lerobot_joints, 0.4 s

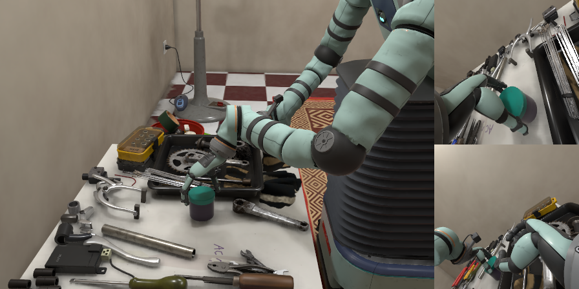R joints 32 35 -49 87 36 30 66, 505 -37 496, 17 99 0, 99 -17 0, 12, tips 14 22 90, 15 57 91, 6 36 62. L joints 53 29 -48 88 31 -103 125, 583 150 416, -1 0 -100, -82 -57 1, 80, tips 12 6 104, 18 -87 105, 3 -85 105. Torso joints 24. Camera 483 937 969, 7 -88 -46, -100 -8 0
{"right_j1.pos": 32.0, "right_j2.pos": 35.1, "right_j3.pos": -49.0, "right_j4.pos": 87.5, "right_j5.pos": 36.0, "right_j6.pos": 30.3, "right_j7.pos": 65.7, "right_grip.pos": 15, "right_thumb_x.pos": 13.8, "right_thumb_y.pos": 21.6, "right_thumb_z.pos": 90.4, "right_index_x.pos": 14.5, "right_index_y.pos": 56.6, "right_index_z.pos": 91.4, "right_middle_x.pos": 5.6, "right_middle_y.pos": 36.2, "right_middle_z.pos": 61.8, "left_j1.pos": 53.0, "left_j2.pos": 28.9, "left_j3.pos": -47.6, "left_j4.pos": 87.5, "left_j5.pos": 30.9, "left_j6.pos": -102.8, "left_j7.pos": 124.6, "left_grip.pos": 99, "left_thumb_x.pos": 12.4, "left_thumb_y.pos": 6.4, "left_thumb_z.pos": 104.5, "left_index_x.pos": 18.1, "left_index_y.pos": -87.3, "left_index_z.pos": 104.9, "left_middle_x.pos": 3.4, "left_middle_y.pos": -84.6, "left_middle_z.pos": 105.0, "t1.pos": 24.3}

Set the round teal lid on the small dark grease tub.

{"right_j1.pos": 32.0, "right_j2.pos": 35.1, "right_j3.pos": -49.0, "right_j4.pos": 87.5, "right_j5.pos": 36.0, "right_j6.pos": 30.3, "right_j7.pos": 65.7, "right_grip.pos": 15, "right_thumb_x.pos": 14.4, "right_thumb_y.pos": 22.2, "right_thumb_z.pos": 90.6, "right_index_x.pos": 14.6, "right_index_y.pos": 56.9, "right_index_z.pos": 91.4, "right_middle_x.pos": 5.6, "right_middle_y.pos": 36.1, "right_middle_z.pos": 61.1, "left_j1.pos": 53.0, "left_j2.pos": 28.7, "left_j3.pos": -47.9, "left_j4.pos": 87.1, "left_j5.pos": 30.3, "left_j6.pos": -102.1, "left_j7.pos": 124.8, "left_grip.pos": 97, "left_thumb_x.pos": 12.5, "left_thumb_y.pos": 6.5, "left_thumb_z.pos": 104.6, "left_index_x.pos": 18.1, "left_index_y.pos": -84.7, "left_index_z.pos": 105.8, "left_middle_x.pos": 3.6, "left_middle_y.pos": -84.9, "left_middle_z.pos": 105.0, "t1.pos": 24.3}
